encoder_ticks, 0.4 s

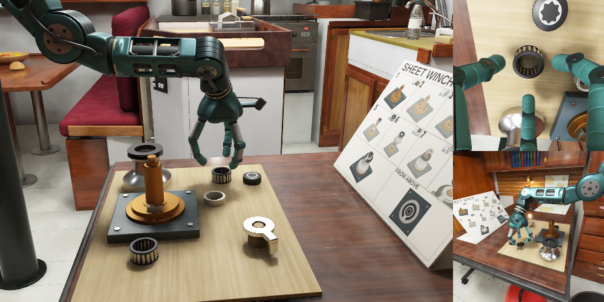R joints -5 32 57 38 -76 105, 566 107 65, 0 0 -100, -27 -96 0, 63, tips 0 -40 153, 35 20 153, -34 20 153. Torso joints 757. Base. Camera 630 -761 417, -5 93 -36, 100 6 -1
1994,2408,2692,2485,1185,3238,63,0,-40,153,35,20,153,-34,20,153,757,0,0,2048

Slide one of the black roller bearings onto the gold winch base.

1990,2394,2707,2471,1221,3286,62,0,-38,153,33,19,153,-33,19,153,757,0,0,2048
